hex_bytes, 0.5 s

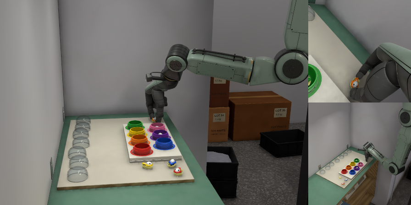R 6 431 1341, 0 100 0, -43 0 90, 13, tips 19 32 149, 21 76 150, 8 53 85, -13 48 77. Base. Camera 464, 0 27 96, 100 -1 0

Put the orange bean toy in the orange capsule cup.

9A35D76107FC7F85CDFFF80080080080080080080080080080080D7F5800800800
